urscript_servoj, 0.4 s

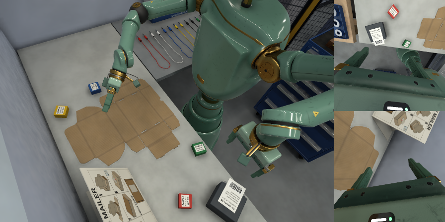R joints 80 22 -85 81 63 -42 -68, 642 15 224, 62 54 -57, 18 61 78, 102. L joints 6 132 -8 110 155 -87 36, 351 449 363, -1 0 -100, 0 -100 0, 110. Torso joints 400. Base. Camera 709 505 945, -33 -43 -84, -87 48 10
servoj([1.4023, 0.3784, -1.4853, 1.4121, 1.0949, -0.7297, -1.1850]) # right
rq_move(19) # right
servoj([0.1061, 2.3029, -0.1333, 1.9152, 2.7027, -1.5230, 0.6218]) # left
rq_move(0) # left
set_torso([0.400])
set_base([0.000, 0.000, 0.0000])

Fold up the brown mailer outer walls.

servoj([1.4022, 0.3782, -1.4850, 1.4139, 1.0929, -0.7313, -1.1823]) # right
servoj([0.1086, 2.3019, -0.1354, 1.9158, 2.7022, -1.5234, 0.6212]) # left
set_base([0.015, -0.006, 0.0058])
